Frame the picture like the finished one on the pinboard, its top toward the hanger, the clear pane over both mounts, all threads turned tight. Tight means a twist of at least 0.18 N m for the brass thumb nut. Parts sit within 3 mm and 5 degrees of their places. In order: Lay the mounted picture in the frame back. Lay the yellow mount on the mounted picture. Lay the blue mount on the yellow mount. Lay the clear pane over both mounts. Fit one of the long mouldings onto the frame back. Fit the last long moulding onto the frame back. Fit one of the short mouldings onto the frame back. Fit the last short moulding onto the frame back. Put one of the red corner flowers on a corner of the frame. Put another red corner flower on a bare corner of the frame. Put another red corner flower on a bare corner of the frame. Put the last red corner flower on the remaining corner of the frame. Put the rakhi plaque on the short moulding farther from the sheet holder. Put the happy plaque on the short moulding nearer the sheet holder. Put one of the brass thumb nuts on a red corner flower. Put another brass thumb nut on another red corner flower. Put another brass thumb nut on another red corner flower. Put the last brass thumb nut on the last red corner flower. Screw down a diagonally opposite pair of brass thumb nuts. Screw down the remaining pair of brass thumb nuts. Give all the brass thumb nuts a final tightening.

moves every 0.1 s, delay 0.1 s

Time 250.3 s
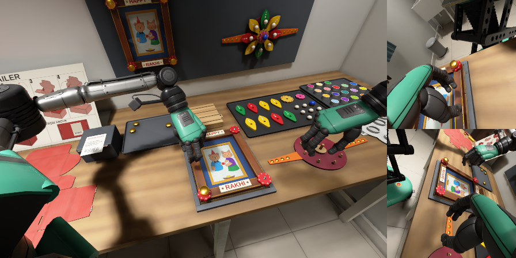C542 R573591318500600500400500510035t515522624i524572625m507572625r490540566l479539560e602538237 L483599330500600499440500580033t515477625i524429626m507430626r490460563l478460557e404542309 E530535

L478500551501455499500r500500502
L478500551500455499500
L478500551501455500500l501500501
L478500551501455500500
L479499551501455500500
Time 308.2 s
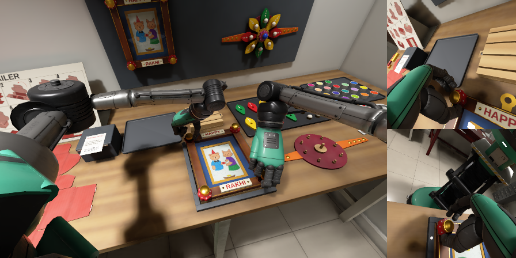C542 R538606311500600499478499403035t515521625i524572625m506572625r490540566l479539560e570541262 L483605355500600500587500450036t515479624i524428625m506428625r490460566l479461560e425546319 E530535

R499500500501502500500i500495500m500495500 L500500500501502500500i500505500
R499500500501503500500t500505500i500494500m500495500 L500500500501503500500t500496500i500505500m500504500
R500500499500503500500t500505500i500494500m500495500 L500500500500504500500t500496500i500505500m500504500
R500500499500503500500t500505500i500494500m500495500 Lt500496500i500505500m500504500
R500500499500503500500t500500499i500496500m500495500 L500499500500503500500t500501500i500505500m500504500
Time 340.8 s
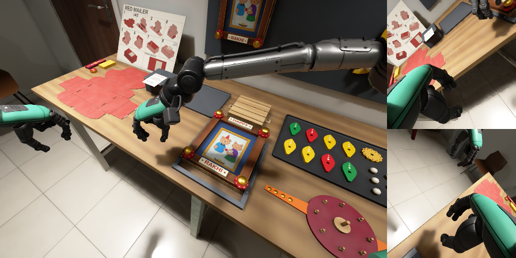C547 R465592321500600499401500511036t516521624i524572625m506572626r490540566l478539560e569522304 L400591313500600500450500414036t515479625i523428626m507428626r490460566l478461559e369536212 E487538

hold
hold
hold
hold
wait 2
R512500505500493500500i500499500 L514500503500492500500t500499500
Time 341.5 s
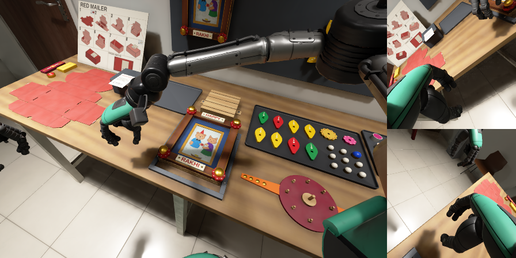C547 R454592317500600499400500500036t516521624i524572625m506572626r490540566l478539560e559522312 L390591301500600500460500408036t515479625i523428626m507428626r490460566l478461559e371536197 E481539

R524500510500485500500 L529501506500483500500
R538501516500477500500 L545501510500475500500
R544501519500473500500 L552500512500471500500
R550501521500469500500e523519495 L559500513500467500500
R552501522500466500500e518514495 L561500514500464500500
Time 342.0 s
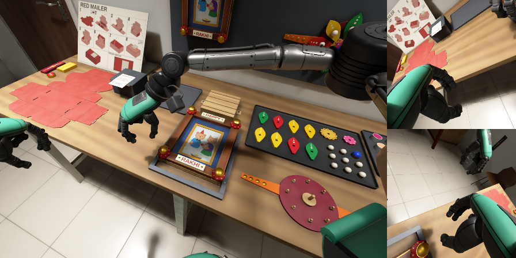C547 R467592322500600500404500473035t516521624i523571625m506572626r490540566l478539560e569530311 L405591305500600499489499401036t515478625i523428626m507428626r490460566l478461559e371536202 E481539

R555501524500464500500e511510497 L563500515501462500500e513501575
R556502524500464499500e505508498 L564500515501461500500e524502587
R557501524500464499500e500504500 L565500515501461500500e539503592
R556501524500464499500e497503501 L565501515500462500500e553507590
R556500524500464499500e495500502 L565501515500462500500e565503582
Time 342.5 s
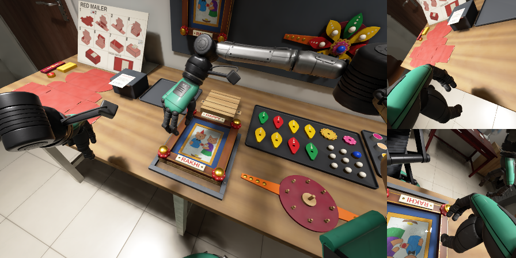C547 R493592334499600500436500423035t516521624i523571625m506572626r490540566l478539560e575535309 L436592312500600501550501414036t515478625i523428626m507428626r490460566l478461559e380537239 E481539

R556502524500464498500e493500502 L565502514499462500500e574491572
R556501524500464498500e493498502 L565501514500462500500e581478559
R556501524500464498500e494498502 L563500514500463500500e584481545
R556501523500465498500e497497501 L553503510500470500500e570496529
R554501523501466498500e499496500 L538508506500479500500e550508516
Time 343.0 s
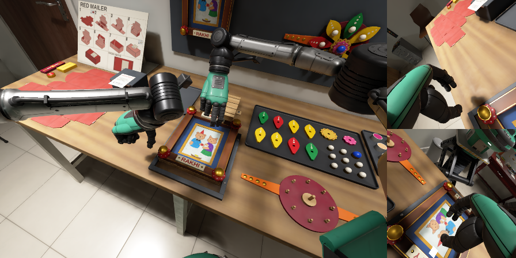C547 R521593346498600500492500400035t516521624i523571625m506572626r490540566l478539560e573535309 L468592319500600500592500462036t515478625i523428626m507428626r490460566l478461559e416533272 E481539

R544503519501472498500e501496499 L520508503500489500500
R530506513501480498500
R516508506500489498500 L501501500500499499500
hold
R501501501
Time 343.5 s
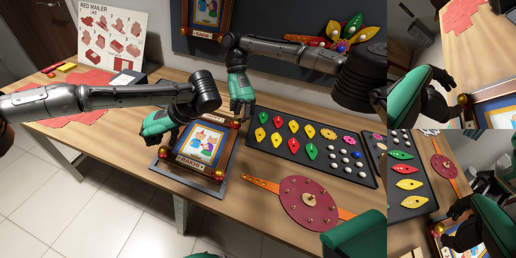C547 R540596354499600499533500406035t516521624i523571625m506572626r490540566l478539560e573534310 L478595321500600500598500481036t515478625i523428626m507428626r490460566l478461559e430535276 E481539

hold
hold
R500508499501500500500 L499508500
R500516499 L499517499
R501521499 L499522499e499517499
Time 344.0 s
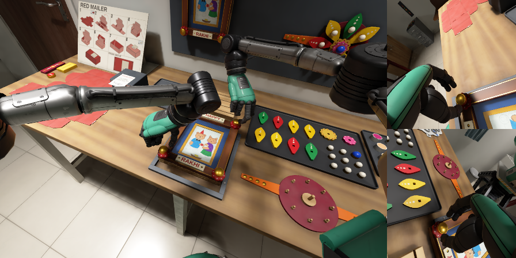C547 R540599354500600500533500406035t516521624i523571625m506572626r490540566l478539560e573536310 L478598321500600500598500481036t515478625i523428626m507428626r490460566l478461559e430537276 E481539

R500519499 L499520499e499520499
R500512499 L499513500501500500500e497515498
R500504499
hold
L500500499
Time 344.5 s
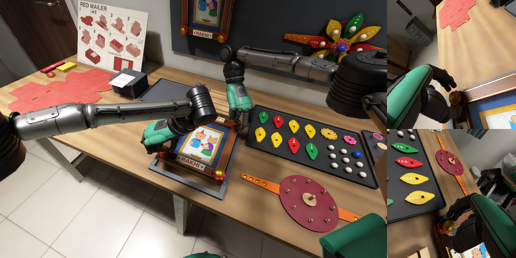C547 R540604353500600500533500406035t516521624i523571625m506572626r490540566l478539560e573538309 L478604321500600501598500481036t515478625i523428626m507428626r490460566l478461559e430543276 E481539

hold
hold
hold
R499500500
hold
hold
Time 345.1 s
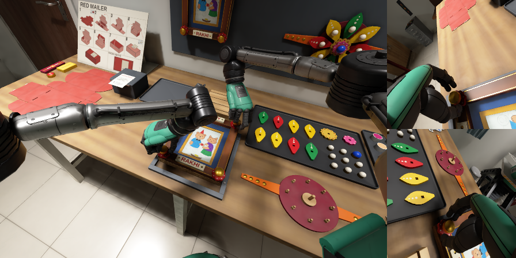C547 R540604353500600500533500406035t516521624i523571625m506572626r490540566l478539560e573538310 L477604321500600501598500481036t515478625i523428626m507428626r490460566l478461559e430543276 E481539

hold
R500499499500501500500t499505500i500495500m500494500 L500499500500501500500t500494500i500506500m500506500
R500499499500502500500 L500499500500502500500e499493500
R500499499500503500500t500505500i500495500m500494500 L500499500500503500500t500494500i500506500m500506500e500490501
R500499500500503500500t500504500i500495500m500494500 L500500500500503500500t500500499i500506500m500506500e498490500
R500500500500503500500t500504500i500495500m500494500 L500500499500503500500i500506500m500506500e499494500
R500500500500503500500t500499500i500495500m500494500 L500500500500503500500i500506500m500506500
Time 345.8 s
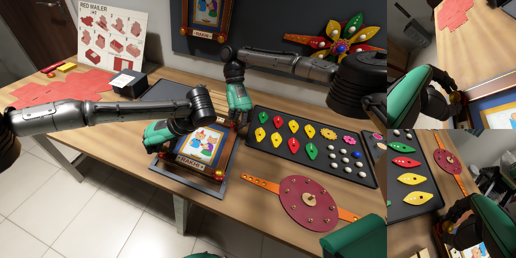C547 R540604353500600500529500404022t515527624i524564625m506564626r490540566l478539560e573538309 L478604321500600501597500477023t515474625i523436626m507436626r490460566l478461559e429539276 E481539

R500500499500503500500t500501500i500499500m500498499 L500499500500503500500i500506499m500501499
R500500499500503500500t501512497i499495498m500494497r500500499l501501499 L500500499500503500500t500494499i500503499m500503498
R500500500500503500500t502523493i498491497m500490495r500500497l501500497 L501500499500503500500t501482496i499507497m499508496r500500498l501500498
R500500500500506500500t503530489i498487495m499487494l501500497 L501499500500506500500t502475492i498511495m499511495r500500497
R500499499500518500500r500500497l501500497 L500499500500517500500t501481494i498510496m499509496r500500497l501499497
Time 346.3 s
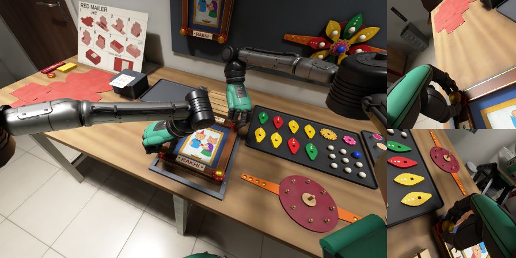C547 R540605353500600500525500403019t514528624i523562625m506561625r490541565l479539558e573538309 L478604321500600501596500473020t516474624i524439626m506439625r490460566l478461559e429539276 E481539

R500499499500532501500t504528490i498486495m499486494r500500497l501500497 L499499499500532500500t501481494i498511496m500510496r500500497
R499499498500547501500m500487494e523502490 L499499499500547500500t501481495r500500497l501500498
R499499498500557500500r499500497l500500498 L499499498500557500500t501480494r500500497l500500498
R499499497500562500500 L500499498500562500500t501477493i498512496m499511496r500500497l500500498
R499499497500564501500t505529489r500500497l500501498e550499469 L500499497500564500500t501474491i497514495m499512495r500500497l500500498
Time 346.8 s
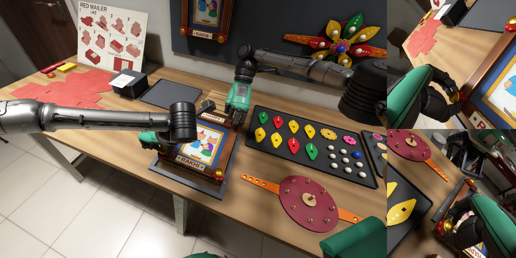C547 R540604353500600500466500406017t514528624i523561625m506560625r491540561l480539554e581539306 L478604321500600500564500423019t516473624i524439625m507440625r490460561l479460555e417534272 E481539

R499499497500564501500 L499500497500564499500t501473490m499513494r500499497l500499498e454489471
R499499498500563501500 L499500496500563499500i497515495l500499498
R499499498500556501500r500501498l500501499 L499500496500556499500t501474491i498516494l500499498e473489478
R499499498501550501500 L499500497500549499500r500499499e484488485
R499499498501544501500 L499500498500543499500
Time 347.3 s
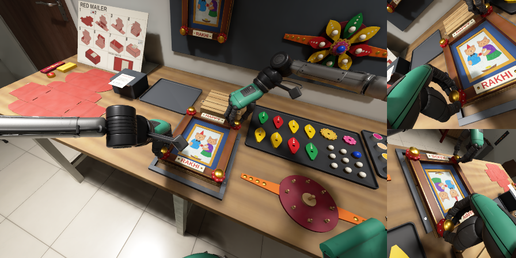C547 R539604352501600500402501483017t514529624i523562625m506560625r491540558l479540552e603538290 L478604320500600500465500406018t517472624i524438626m506440625r490459557l478459552e397528260 E481539

R500499499501539501500r499501499l500501499 L499500499500539499500
R500499499501536501500 L500500499500536499500t500474491i496516494r499499499l500499500
R500500498500536500500 L500500499500536500500e495530499
R499500498500538500500r500502499 L499500498500538499500
R499500498500539500500 L499500498500540499500
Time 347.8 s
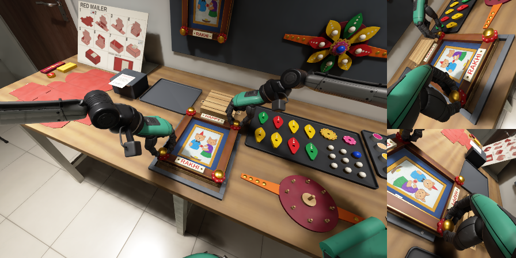C547 R539604352500600500413500549017t514529624i524562625m506561625r490542556l478542551e612537278 L478604319499600500414499449018t516472624i524439626m506440625r490458556l478458551e395530258 E481539

R499499498500540500500 L499500498500541499500
R500500498500542500500 L500500498500542500500
R499500498501545500500 L499500498500545500500
R499499498501548500500e490499517 L499500497500548500500t501478493i498514495m500511495r500499499
R499499498500553499500 L499500497500553500500t501481494i498513496m500510496
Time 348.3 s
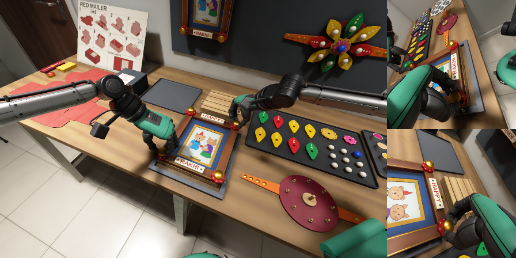C547 R539604351499600500465500594017t514529624i524562625m506561625r490543555l478542551e613537276 L478604318501600500402501518018t515472624i523439626m506440625r490458556l478458551e401544263 E481539

R499499499500559499500 L499500497501559501500e551498526
R499500498500562499500 L499500497501562501500t501481494i498511496m500509496
R500499498500563499500e459502544 L499500497500562501500t502478493i498512496m500510496
R499499497499558499500 L498500497500558501500t502475491i498513495m499511495
R499499497499552499500t506528489m500488494 L498499498500552501500t503471490i498513495m499512495e539491509
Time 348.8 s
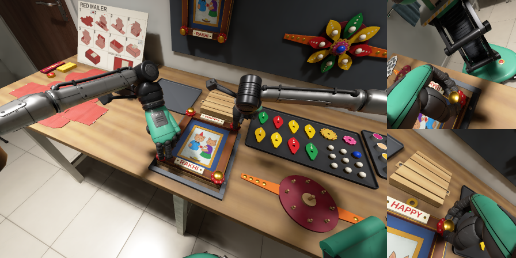C547 R539605351498600500560501580017t514529624i524562625m506560625r490543555l478542551e600538292 L477604317501600500461501592019t515474624i523440625m507440625r490457556l478458551e425544274 E481539

R499499497499537499500 L498499498500537501500
L499499499500518501500
R499499499500505499500 L499499499501505501500i498514495
hold
hold
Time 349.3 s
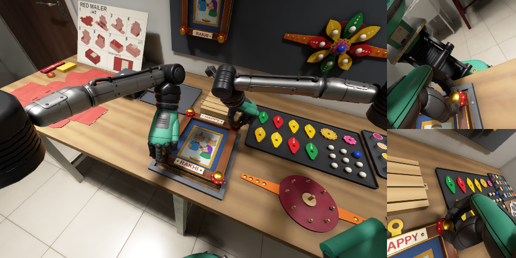C547 R539605350500600501592500539017t516529624i524562625m506560625r490543555l478542551e589540301 L477604317501600499513500599018t515473624i524440625m506441625r490457556l478458551e436542277 E481539

R500499499
Rt503526491m499489495 Lt503473491i497513495m499510495
R500499500t501513497i499493498m500494498 L499499500500501500500t501487497i498506498m500505498
R500498501500502500500t499500500i500501500m501500500 L500498501500502500500t500501500i501500500m501500500
R500498501500501500500t500499500m500501500 Li501499500m500499500
R500499501500499500500t500499500i500502500m500502500 L500499500501499501500t500501500i500499500m500499500
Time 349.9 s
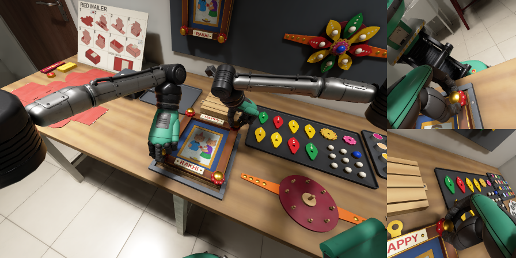C547 R539604351500600500592500538020t516527625i524564625m507562626r490543555l478542551e589540301 L477604317501600499514501599021t515475624i525439626m507439626r490457556l478458551e437542277 E481539

R500499501500490500500t500499499i500502500m500502499 L500499500501489500500t500502500i499498500m500499500
R499499501500477500500t501498499i500503500m500503499 L500499500500477500500t500503499i500497499m500497499
R500499500500462500500t500494500i500507500m500510500r500499502l500499501 L500500500500462500500t500507500i500489499m500489499r500501502l500500502e475504496
R500500500500450500500m500510500r500498506l500498505 L501500500500450500500t500504500i500491500m500489499r500502506l501502505
R500500500500443500500t499497500m500506500r500498504l500498504e538495464 L500499500500443499500t500500501m500493500r500501504l501504505
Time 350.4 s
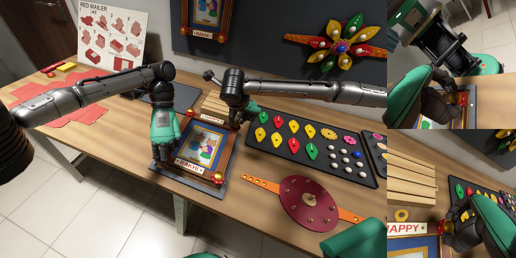C547 R539604351500600500572500569031t516523624i524569625m507569625r490542557l478541551e594539297 L477604317499600500477500597034t515480624i524431625m507431625r490458557l478458552e432543276 E481539

R499499499501441500500m500501500r500499507l501499506 L500499500500440499500t500498500m500499500r500501506l501502505
R499499499501441500500t500501500r500499505 L500499500500441499500r500501505l500500503e445501476
R500500498500442500500r500499505l501500504 L500500500500442499500l500500503
R500499500500445501500r500500502l500500502 L500499500500445499500r500500502e454493473
R500499501501451501500r500500501 L500500500500450499500r500500501
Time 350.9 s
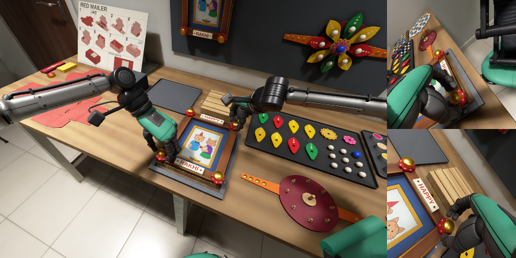C547 R539604351501600500481501598035t515522624i524572625m507572625r490540565l479539559e611537280 L477604318499600500406499534036t515479624i524428626m507428625r490460565l478461559e407544267 E481539

R501499501501456501500 L500499500501455499500
R501500500500458501500 L500500500501458499500e478480483
R500499500500459501500 L500499500501459499500
R499499500500460501500 L500499500500461499500
R500499500500461500500 L501499499500462499500e494482494
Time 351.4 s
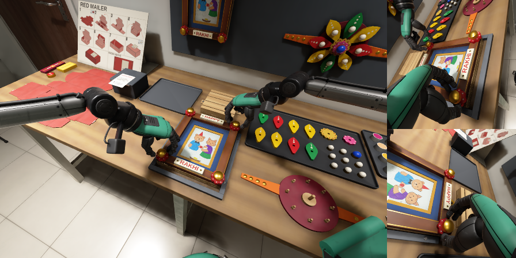C547 R539604351500600500416500554035t515522624i524572625m507572625r490540566l479539559e612537277 L477604318500600500411500454036t515479624i524428626m507428625r490460566l478461559e393534257 E481539

R500500500500460500500e488499520 L501500499499461500500e496503496
R499500499500458500500 L500501499499458500500e499516499
R499499500500453500500 L499500501500452500500
R499500499500447500500 L499499502501446500500
R500500499500442500500 L500499502501442500500
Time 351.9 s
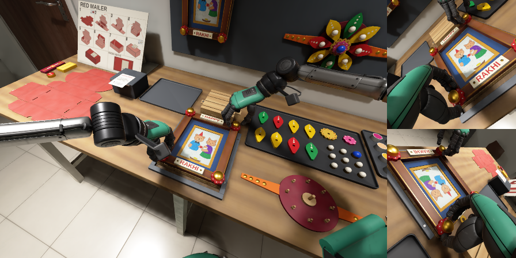C547 R539604351500600500402500480035t515522624i524572625m507572625r490540566l479539559e603538290 L477604318500600500468500405036t515479624i524428626m507428625r490460566l478461559e394538258 E481539

R500500499500441500500e459502537 L500499501500440500500e534512527
R500500500500440499500 L500499501500440501500e542508530
R501500500501440499500 L499499500500440501500e548506529
R501500499500441498500 L500500499499440501500
R501499499500442498500 L500500498499441501500e549502522
